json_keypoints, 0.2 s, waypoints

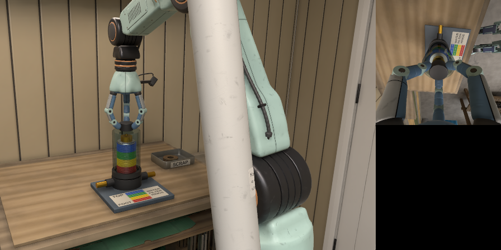R 442 -166 1031, 0 -1 -100, -66 75 -1, 35, tips 0 -25 146, 23 12 146, -21 14 146. Base. Camera -232 549 1275, 53 -81 -24, -83 -55 4
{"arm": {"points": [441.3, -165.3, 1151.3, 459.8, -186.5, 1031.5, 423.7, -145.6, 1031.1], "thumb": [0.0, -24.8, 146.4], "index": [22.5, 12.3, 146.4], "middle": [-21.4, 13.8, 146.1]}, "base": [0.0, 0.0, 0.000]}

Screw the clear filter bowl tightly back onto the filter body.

{"arm": {"points": [440.8, -165.0, 1152.0, 446.0, -185.1, 1032.1, 435.8, -146.9, 1031.8], "thumb": [0.0, -12.5, 141.8], "index": [8.3, 4.8, 140.1], "middle": [-9.7, 5.6, 139.9]}, "base": [-0.4, 0.1, 0.000]}
